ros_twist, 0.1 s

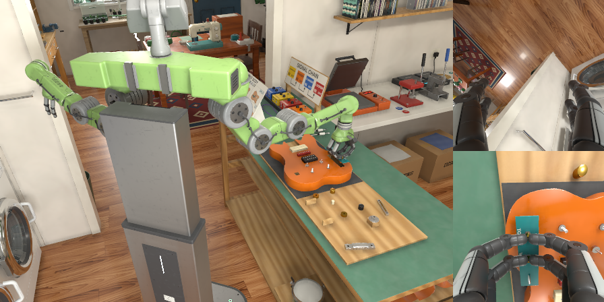R 526 -555 95, 0 0 -100, -62 78 1, 0, tips 19 -9 130, 18 8 130, -18 8 130, -18 -9 131. L 332 791 305, 49 23 -84, -87 19 -45, 126, tips 18 74 147, 18 -74 147, -18 -74 147, -18 74 147. Base. Camera -885 -552 966, 79 31 -52, 33 -94 -5

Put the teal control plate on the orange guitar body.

right_twist: {linear: {x: -0.010, y: 0.000, z: -0.024}, angular: {x: 0.00, y: 0.00, z: 0.00}}
right_gripper: {position: 0.000}
right_thumb: {thumb_x: 0.000, thumb_y: 0.000, thumb_z: 0.000}
right_index: {index_x: 0.000, index_y: 0.000, index_z: 0.000}
right_middle: {middle_x: 0.000, middle_y: 0.000, middle_z: 0.000}
right_ring: {ring_x: 0.000, ring_y: 0.000, ring_z: 0.000}
left_twist: {linear: {x: 0.000, y: 0.000, z: 0.000}, angular: {x: 0.00, y: 0.00, z: 0.00}}
left_gripper: {position: 0.126}
left_thumb: {thumb_x: 0.000, thumb_y: 0.000, thumb_z: 0.000}
left_index: {index_x: 0.000, index_y: 0.000, index_z: 0.000}
left_middle: {middle_x: 0.000, middle_y: 0.000, middle_z: 0.000}
left_ring: {ring_x: 0.000, ring_y: 0.000, ring_z: 0.000}
cmd_vel: {linear: {x: 0.000, y: 0.000}, angular: {z: 0.00}}
